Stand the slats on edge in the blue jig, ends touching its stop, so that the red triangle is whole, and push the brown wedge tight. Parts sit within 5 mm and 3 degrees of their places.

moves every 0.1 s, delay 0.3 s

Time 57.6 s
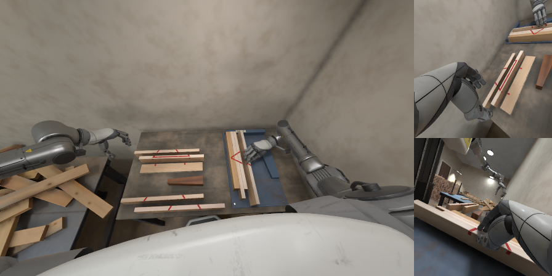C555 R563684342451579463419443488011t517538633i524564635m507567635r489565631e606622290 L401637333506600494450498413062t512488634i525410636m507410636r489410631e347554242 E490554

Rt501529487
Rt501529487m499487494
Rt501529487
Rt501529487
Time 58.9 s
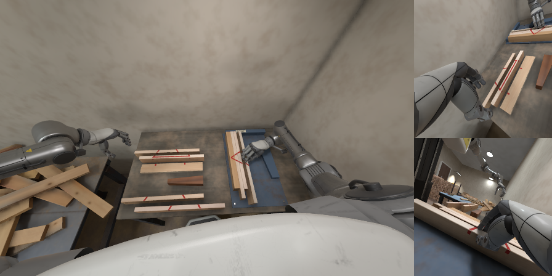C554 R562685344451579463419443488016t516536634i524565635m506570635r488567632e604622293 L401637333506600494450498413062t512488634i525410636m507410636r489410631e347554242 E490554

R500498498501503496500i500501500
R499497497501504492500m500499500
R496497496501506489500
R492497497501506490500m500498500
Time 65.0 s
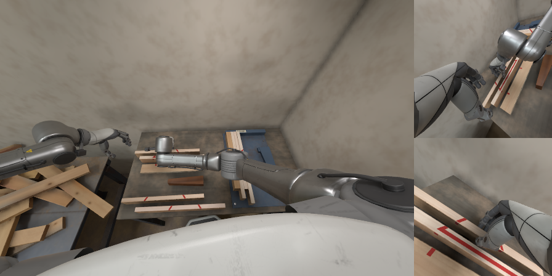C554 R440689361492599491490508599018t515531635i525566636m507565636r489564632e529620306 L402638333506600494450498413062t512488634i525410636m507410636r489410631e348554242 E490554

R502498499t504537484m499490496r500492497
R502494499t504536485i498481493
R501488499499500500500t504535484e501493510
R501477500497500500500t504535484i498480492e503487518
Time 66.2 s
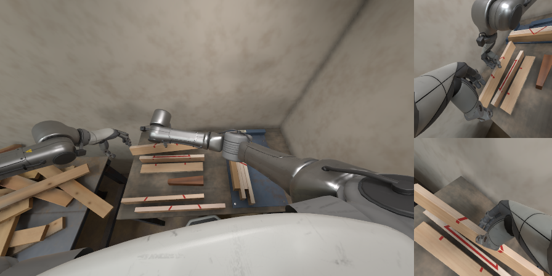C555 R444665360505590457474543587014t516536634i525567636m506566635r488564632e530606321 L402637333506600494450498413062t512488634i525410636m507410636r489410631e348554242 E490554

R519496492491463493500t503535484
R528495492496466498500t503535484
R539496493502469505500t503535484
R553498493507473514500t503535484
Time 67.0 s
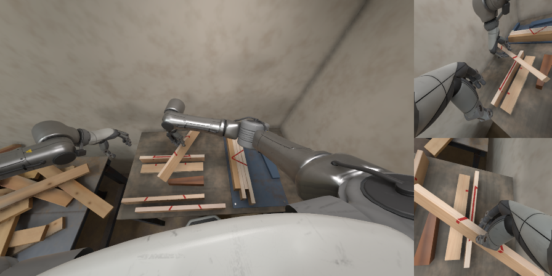C555 R473663355537590479414542528014t516536634i525567636m506566635r488564632e559606327 L402637333507600494450498413062t512488634i525410636m507410636r489410631e348554241 E490554

R562501495502481526500t503535485
R548501497500486521500t503535485
R532500499499491514500t502535485
R516500500499495507500t502535485m500491496
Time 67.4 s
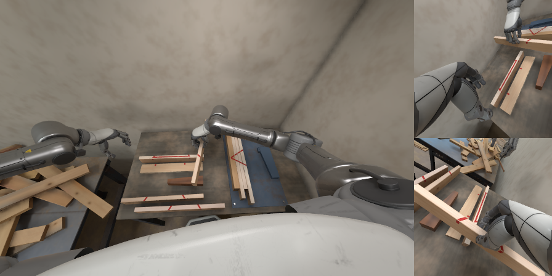C554 R499664353501600492400501499014t516536634i525566635m506565635r488563632e598609314 L401637333506600494450498413062t512488634i525410636m507410636r489410631e347554242 E490554

Rt502535484
Rt502535484
Rt502535485
Rt502535485e496504499
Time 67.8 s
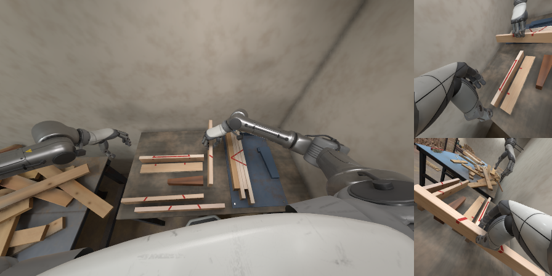C555 R507664353488599491401487491014t516535634i525566635m506565635r488563632e607607310 L401637333506600494450498413062t512488634i525410636m507410636r489410631e347554242 E490554

Rt502535485e490518490
Rt502535485e482530481
Rt502535485e476534477
Rt502535485e471534477
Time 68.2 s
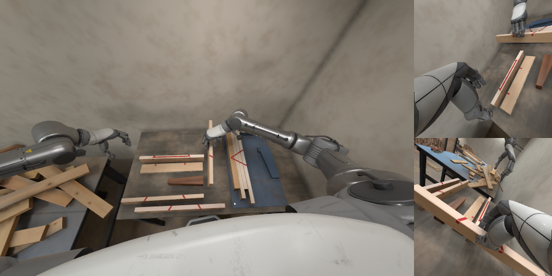C555 R507664353488599491401488491014t516535634i525566635m506565635r488563632e605610308 L401637333506600494450498413062t512488634i525410636m507410636r489410631e347554242 E490554

Rt502535485e467533477
Rt502535485i497481493e464529478
Rt502535485r501492496e460526480
R502500499500500499500t502535484e469517487
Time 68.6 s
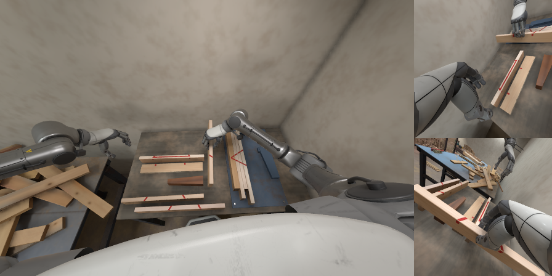C554 R507664353488599491401487491014t516535634i525566635m506565635r488563632e594625297 L401638333506600494450498413062t512488634i525410636m507410636r489410631e347554242 E490554

Rt501534485i499480492e485507496
Rt501534485r500494497
Rt501534485
Rt501535485i497481493
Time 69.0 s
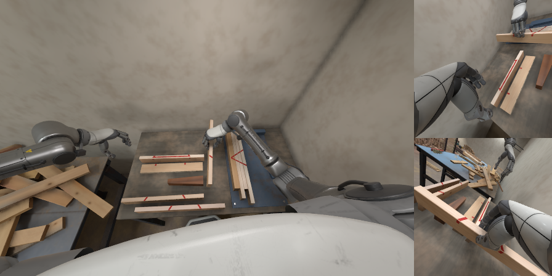C554 R507664353489599491401488491014t516536634i524566636m506565635r489563631e583633291 L402638333506600494450498413062t512488634i525410636m507410636r489410631e348554242 E490554

R502498499t501535485i496482493
R511498498t501535485
R523499496500500501500t501534485i497481492
R538499495500499502500t501534485r500494497
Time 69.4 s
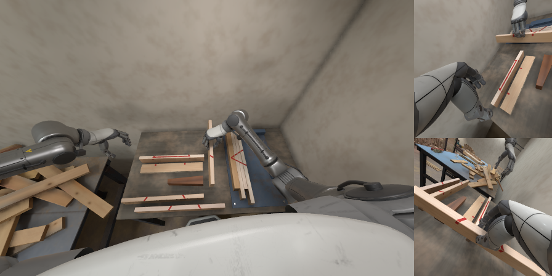C554 R507664353489599491401488491014t516535634i525566636m506565635r489564631e583633291 L401637333506600494450498413062t512488634i525410636m507410636r489410631e347554242 E490554

R550499494t501534485
R556499492499498502500t501534484
R556500492t501534485r500495498e530492486
R556500493499499501500t501534485e528492486
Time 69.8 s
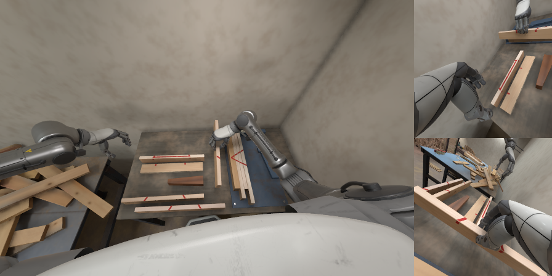C554 R522664352487599491401487490014t516535634i524566635m506565635r489564631e593631286 L402638333506600494450498413062t512488634i525410636m507410636r489410631e348554242 E490554

R555500493499499501500t501534485e528490487
R555499493499498502500t501534485e527488488
R554500493t501534485
R547506494500499501500t501534485
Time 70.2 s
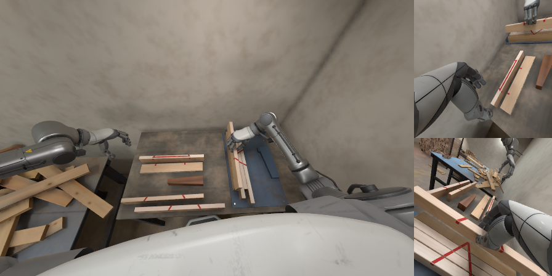C554 R546664349485598490402484488014t516535634i525566635m506565635r489564631e607627279 L401637333506600494450498413062t512488634i525410636m507410636r489410631e347554242 E490554

R536513495500499502500t501534485
R521522497499499504500t501534485
R508528499499499506500t500534485
R502530501500500508500t500534485
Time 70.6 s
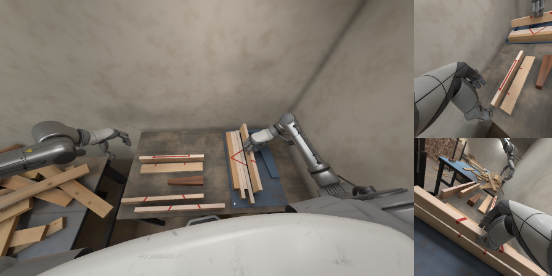C554 R566667346482598489403480486014t516535634i525566635m506565635r489564631e615623274 L401637333506600494450498413062t512488634i525410636m507410636r489410631e347554242 E490554

R501528502500500508500t500534485
R500523502500500507500t500534485
R498517502500500506500t500534485
R497510504t500534485
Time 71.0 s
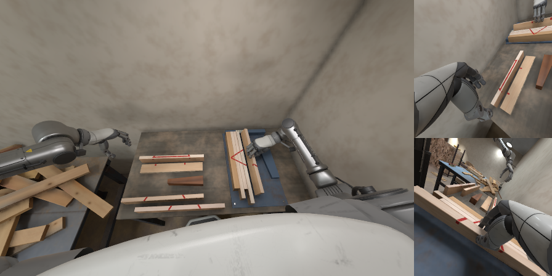C554 R568680347471595488406469486014t516535634i525566635m506565635r489564631e612626275 L401638333506600494450498413062t512488634i525410636m507410636r489410631e347554242 E490554

R496505504500500501500t500534485
R496502503t500534485
R497500503t500534485
Rt500534485
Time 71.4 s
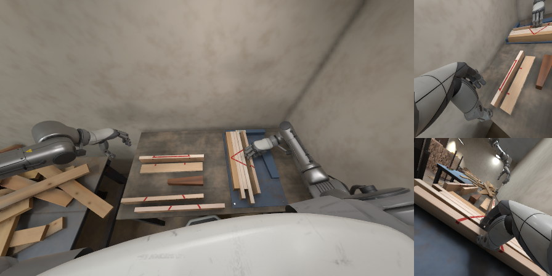C554 R566686349465593488408463486014t516535634i525566635m506565635r489564631e608627279 L401637333506600494450498413062t512488634i525410636m507410636r489410631e347554242 E490554

R499499501t500534485
Rt500534485
Rt500534485
Rt499528489i498485494m500493497r500496498
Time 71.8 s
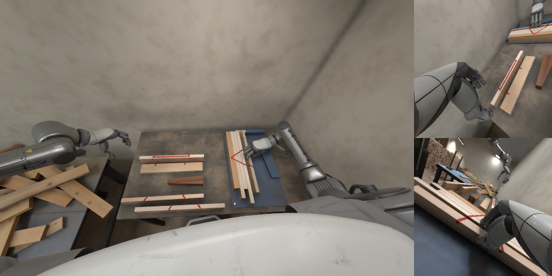C554 R565686350465593487408464486014t516536634i525566635m506565635r489564631e607627280 L401637333506600494450498413062t512488634i525410636m507410636r489410631e347554242 E490554

Rt499511497i499494498m500497499r500498499
Rt500499500i500501500m499500500r500501500
Rm500501500
Rr500501500
Rt500500499i500501500m500501500r500501500
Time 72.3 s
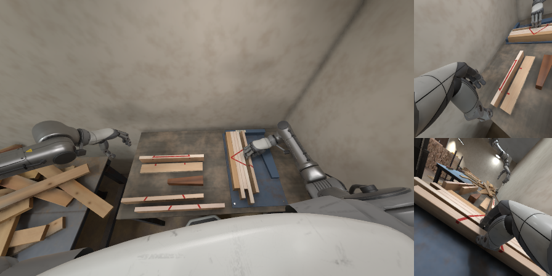C554 R565686350465593487408464486015t516535634i524567636m506566635r489564631e607627280 L401637333506600494450498413062t512488634i525410636m507410636r489410631e347554242 E490554

Rt500499500i500503500m500504500r500503500
Rt500497500i500504500m500506500r500504500
Rt500497500i500502500
Rt500498500i500499500m500505501
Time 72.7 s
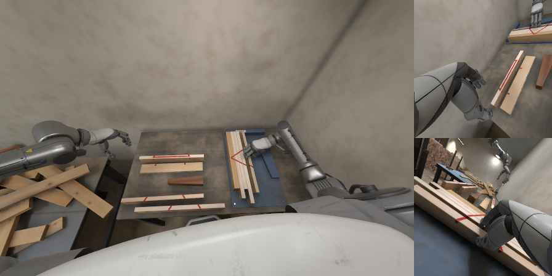C554 R565686350465593488408463486019t516532634i525569636m506566635r489566631e607627280 L401638333506600494450498413062t512488634i525410636m507410636r489410631e347554242 E490554

Ri500499500m500505501
R500499498500502502500t500501500
R500497498500504503500m500505502
R498496497500506503500m500505502
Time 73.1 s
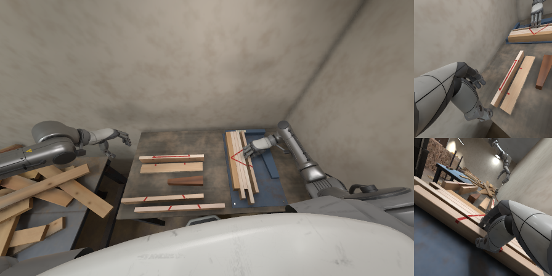C554 R565686350465593488408463486024t515530634i525571636m506569634r489569631e607627280 L401637333506600494450498413062t512488634i525410636m507410636r489410631e347554242 E490554

R495495497500506503500
R493496497500505502500
R491497498500503502500
R492499499t500499500m500499500
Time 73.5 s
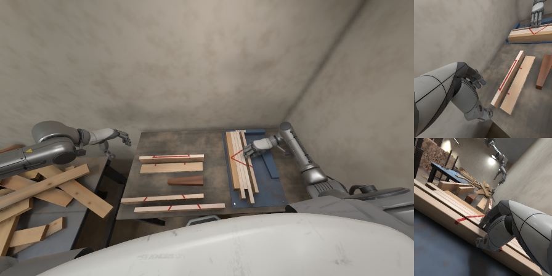C554 R565685349461591490409460493024t515530634i525570636m506571635r489569631e607628276 L401637333506600494450498413062t512488634i525410636m507410636r489410631e347554242 E490554

R494499499t500500499m500496500r500501500
Rt500501500m500496499
hold
hold
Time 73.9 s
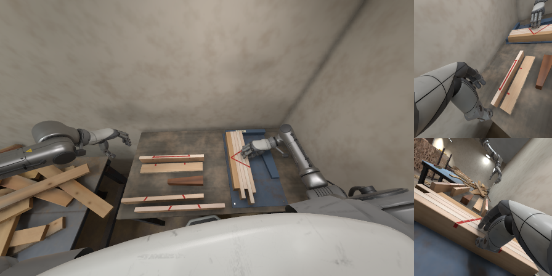C554 R561684349458590491409458496026t515530634i525570636m506573636r489569631e606629274 L401638333506600494450498413062t512488634i525410636m507410636r489410631e347554242 E490554

hold
R501496499500500499500
R503491499500500497500
R505484499501500491500t500503499
R505478500501500487500t500501500
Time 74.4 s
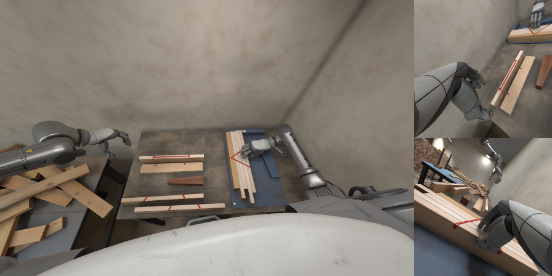C554 R561684349458591491409458496024t515529635i525570636m506570635r489570631e607629274 L401637333506600494450498413062t512488634i525410636m507410636r489410631e347554242 E490554

R504478500501500487500
R502484499500500489500t500499500
R501491499500500494500
hold
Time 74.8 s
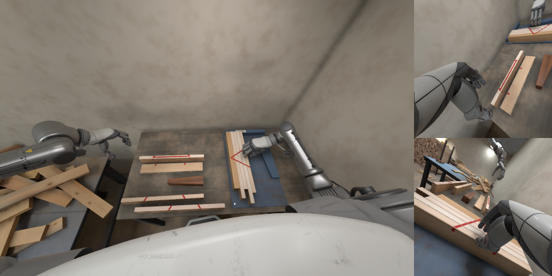C554 R563677349472596492404472496022t515532634i525570636m506570635r489570631e612627272 L401637333506600494450498413062t512488634i525410636m507410636r489410631e347554242 E490554

R501500499500500500500
hold
B500500501
B500500508
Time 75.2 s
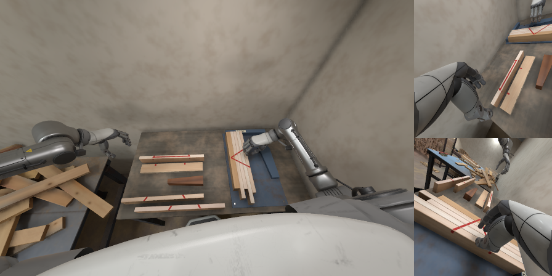C554 R564674349480598492402479496023t515531634i525570636m506570635r489570631e613626272 L401638333506600494450498413062t512488634i525410636m507410636r489410631e347554242 E490554

B500500522
B501499538
B501499551
B501499561
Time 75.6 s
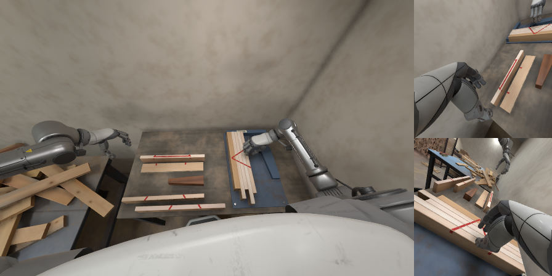C554 R564674349480598492402479496023t515531634i525570636m506570635r489570631e612626272 L401637333506600494450498413062t512488634i525410636m507410636r489410631e347554242 E490554

B501499567
B501499571
B501499569
B501499563
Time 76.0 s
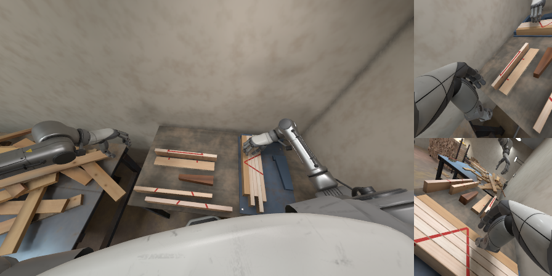C554 R564674349480598492402479496023t515531634i525570636m506570635r489570631e613626272 L401638333506600494450498413062t512488634i525410636m507410636r489410631e347554242 E490554

B501499555
B500499543
B500500528
B500500513
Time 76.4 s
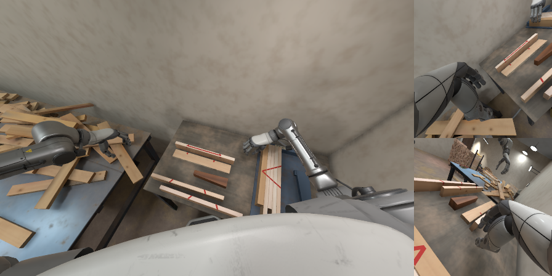C554 R564674349480598492402479496023t515531634i525570636m506570635r489570631e613626273 L401638333506600494450498413062t512488634i525410636m507410636r489410631e347554242 E490554

hold
hold
hold
hold
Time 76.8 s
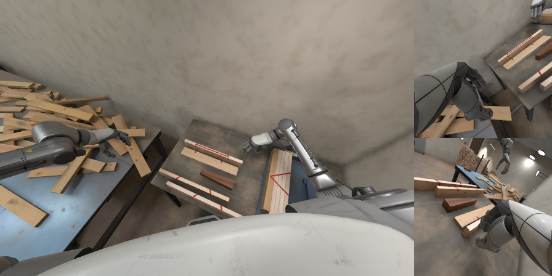C554 R564674349480598492402480496023t515531634i525570636m506570635r489570631e613626273 L401638333506600494450498413062t512488634i525410636m507410636r489410631e347554242 E490554

hold
R493499493500497499500
R485499486500492499500
R473499475500486498500
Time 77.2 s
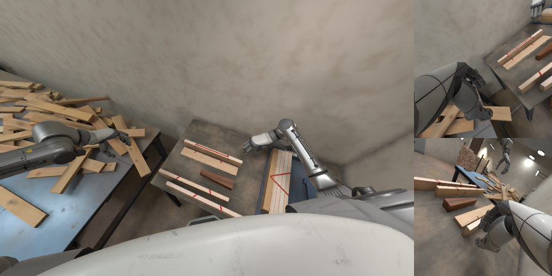C554 R564674349480598492402479496023t515531634i525570636m506570635r489570631e613626272 L401637333506600494450498413062t512488634i525410636m507410636r489410631e347554242 E490554

R463499467500482497500
R456500461501479496500
R453500459501477496500
R453499458501477496500e481509507
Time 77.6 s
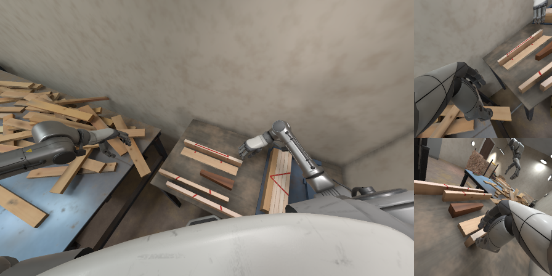C554 R553674339485598489404483477023t515531634i525570636m506570635r489570631e611627272 L401637333506600494450498413062t512488634i525410636m507410636r489410631e347554242 E490554

R452499458501477497500e477511508
R452499459501477497500e479507515
R453499458502476497500e483501522
R454499458502476497500e477502523
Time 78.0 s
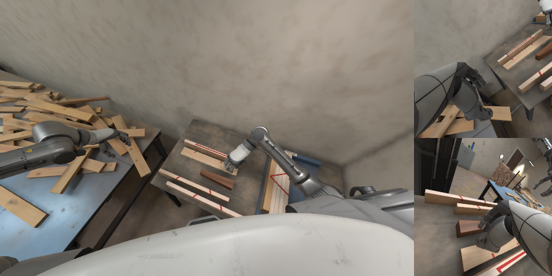C554 R533674321495599488417489445023t515531634i525570636m506570635r489570631e604631274 L401638333506600494450498413062t512488634i525410636m507410636r489410631e347554242 E490554

R454500458502477498500e474501528
R454500458502478498500e469502527
R458502461503480498500e468499530
R468508470502484499500e472499522
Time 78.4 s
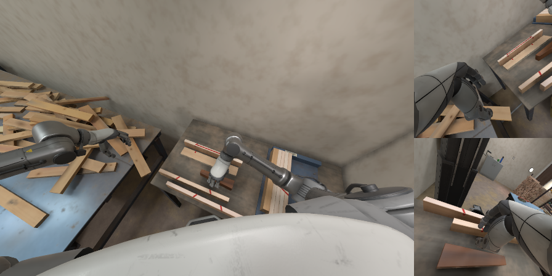C554 R512674303504600492441496419023t515531634i525570636m506570635r489570631e595632284 L401638333506600494450498413062t512488634i525410636m507410636r489410631e347554242 E490554

R480514480501489500500e478502509
R490514489500495501500
R498511496
R501506499500500501500
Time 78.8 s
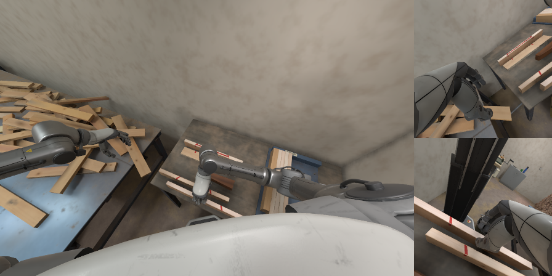C554 R498678290509600497463501407023t515531634i525570636m506570635r489570631e583632292 L402638333506600494450498413062t512488634i525410636m507410636r489410631e348554242 E490554

hold
R501500499500500500500
hold
R501500500
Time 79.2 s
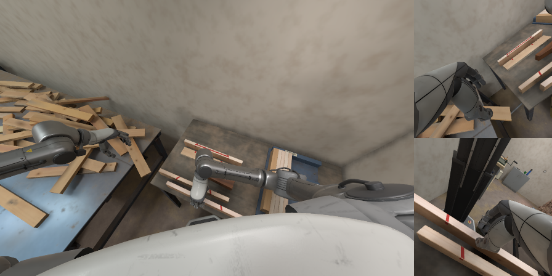C554 R497681289508600497465500406023t515531634i525570636m506570635r489570631e581633291 L402637333506600494450498413062t512488634i525410636m507410636r489410631e347554242 E490554

R502504500
R502509500
R502512500
R501513499
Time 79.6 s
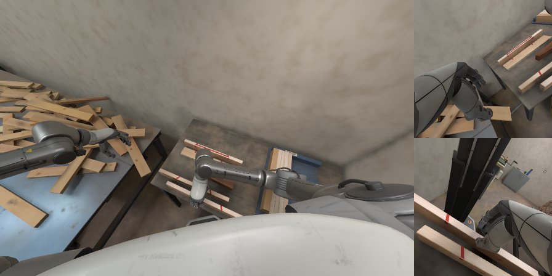C554 R497682289508600497465500406023t515531634i525570636m506570635r489570631e582633291 L402638333506600494450498413062t512488634i525410636m507410636r489410631e348554242 E490554

R501511499
R501507499
R501503499
hold
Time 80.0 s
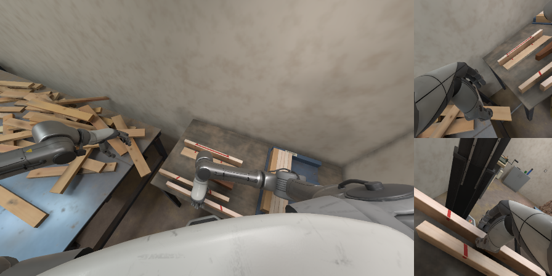C554 R497688289508600497465500406023t515531634i525570636m506570635r489570631e581634290 L402638333506600494450498413062t512488634i525410636m507410636r489410631e348554242 E490554

hold
Rt500501500i500498500m500499500r500499500
Rt501504500i500494500m500496500r500496500
hold
Rt501504500i500499499m500496500r500496500
Rt500499500i500500499m500495500r500496500
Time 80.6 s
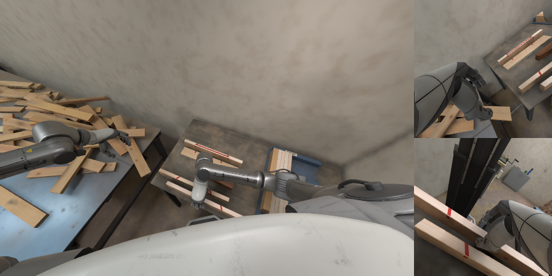C554 R497689289508600497465500406022t515531634i525569636m506569635r489570631e581634290 L402638333506600494450498413062t512488634i525410636m507410636r489410631e348554242 E490554

Rt500507498i499494498m500499499r500494500
Rt502520493i498486496m500496497r500498499
Rt504533487i498481494m500493496r500497499
Rt504535485i498480493m500492497r500495498
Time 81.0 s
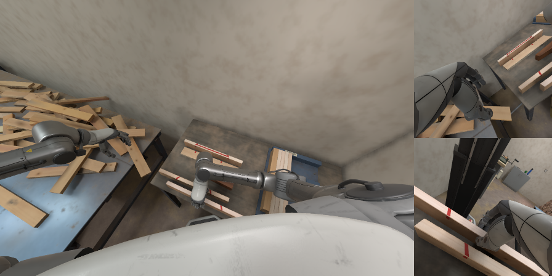C554 R497689289508600497465500406018t515532634i525567635m506565636r489565631e581634290 L402638333506600494450498413062t512488634i525410636m507410636r489410631e348554242 E490554

R501495499t504533486m500492497r500496498
R501489499t504533486i497480492r500495498
R501477500t504533485
R502465500t504533485r500495498
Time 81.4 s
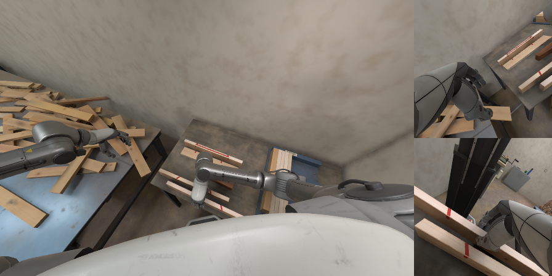C554 R497688289508600497465500406014t516535634i526565636m506565635r489565631e581634290 L402638333506600494450498413062t512488634i525410636m507410636r489410631e348554242 E490554

R505458501500502500500t504533486e504495507
R510456503500505500500t504533486e513489513
R524466508499513500500t504533485e534482512
R539478514499521500500t504533485
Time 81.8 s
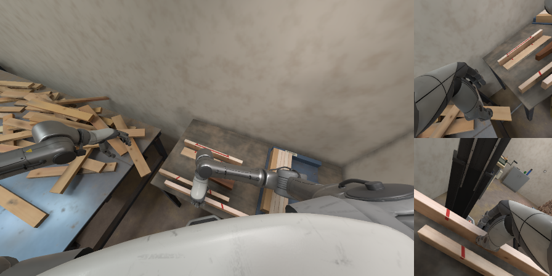C554 R498674290508600497463500407014t516535634i526565636m507565635r489565631e583632293 L402638333506600494450498413062t512488634i525410636m507410636r489410631e348554242 E490554

R552489518499528500500t504533485
R560495520500533500500t504533485
R563497521500534500500t504533485e563478453
R562498521500534499500t504533486i495480491e555476451
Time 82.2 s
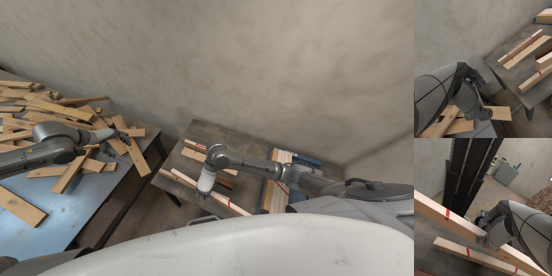C554 R510664294507600495443500418014t516535634i526565636m507565635r489565631e604625290 L402638333506600494450498413062t512488634i525410636m507410636r489410631e348554242 E490554

R561498522500534499500t504533486e548472451
R561498523500534499500t504533486e541470451
R562498523501534499500t504532486i499478491r500496499e534471452
R561498521501533499500t504532486r500497499e526474454
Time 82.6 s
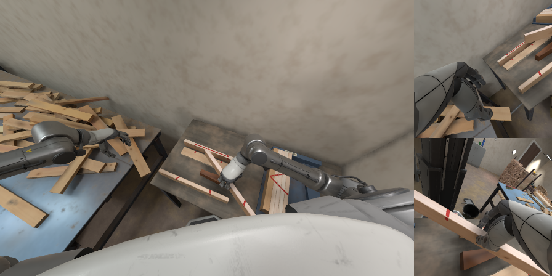C554 R536663304503600491410499457014t516535634i524565636m507565635r489565631e628613269 L401637333506600494450498413062t512488634i525410636m507410636r489410631e347554242 E490554

R561498521500534499500t504532486e518478457
R560499521500534499500t504533486
R553499515500535499500t504533486i496479491
R545500509500536498500t504533486
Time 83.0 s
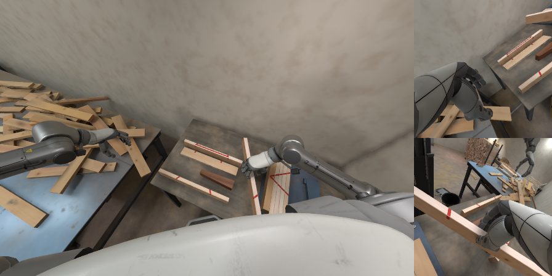C554 R566662315498600490401500514014t516535634i526565636m507565635r488565631e641601248 L401637333506600494450498413062t512488634i525410636m507410636r489410631e347554242 E490554

R533501500499538497500t504533486e485513453
R523501493499539497500t504533486e473525450
R517501489499539498500t504533486e463531451
R516502488498540498500t504533486e455534456
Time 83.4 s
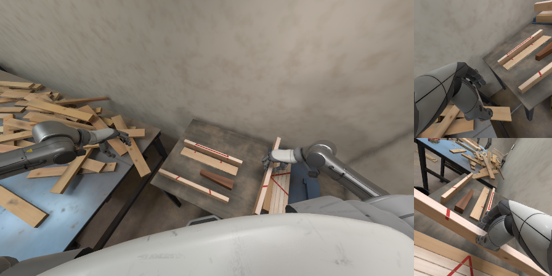C554 R584661320495599491418501557014t516535634i526565636m507565635r488565631e640600230 L401638333506600494450498413062t512488634i525410636m507410636r489410631e347555242 E490554

R515503488497540498500t504533486
R514503487497540498500t504533486
R515502488497540499500t504533486
R515502488497540500500t504533486
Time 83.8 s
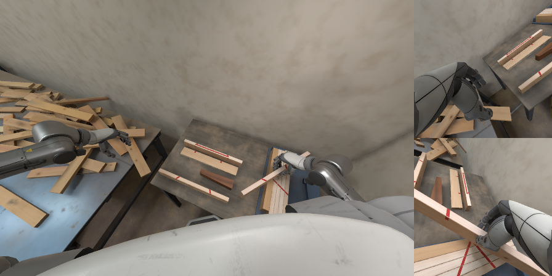C554 R592662317492599491464505593014t516535634i526565636m507565635r488565631e623613211 L401637334506600494450498413062t512488634i525410636m507410636r489410631e347555243 E490554

R514502487497540500500t504533486
R514502487497539500500t504533486
R514503487497539501500t504533486e452524507
R514503487497540501500t504533486e469516509
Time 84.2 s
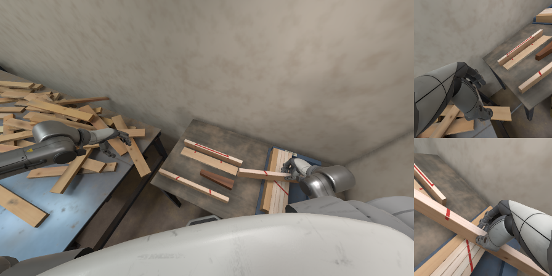C554 R599662312487599493524510597014t516535634i526565636m507565635r488565631e600625203 L401638334506600494450498413062t512488634i525410636m507410636r489410631e347555243 E490554

R514503488497540501500t504533486e487509509
R514503488498540502500t504532486e497506511
R514503488498539503500t504532486i496478490r501495498e501505512
R514502488498539503500t504533486e497508516
